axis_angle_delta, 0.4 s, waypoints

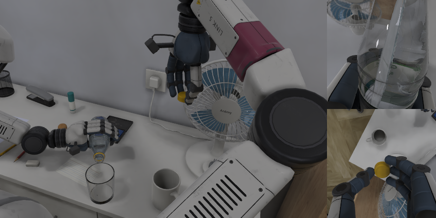R 588 -243 356, 0 -1 -100, 78 63 -1, 26, tips 0 -21 145, 23 15 145, 0 23 147, -23 15 145. L 659 -17 114, 50 -86 0, -10 -6 -99, 0, tips 0 16 141, 23 4 143, 0 2 145, -23 4 144. Camera 52 -351 660, 81 24 -54, 32 -95 6

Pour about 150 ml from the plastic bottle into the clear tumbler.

right position: -0.1 0.0 0.0; rotation: 0.52 -0.02 0.85 0.6; gripper: 1.2; thumb: 0.0 0.8 -0.3; index: 0.0 0.1 0.0; middle: 0.0 -1.1 -0.3; ring: 0.0 0.1 0.0
left position: -0.1 0.0 0.5; rotation: 0.62 -0.79 0.01 1.9; thumb: 0.0 -1.0 -0.3; index: 0.0 0.5 -0.2; middle: 0.0 0.7 -0.3; ring: 0.0 0.5 -0.2
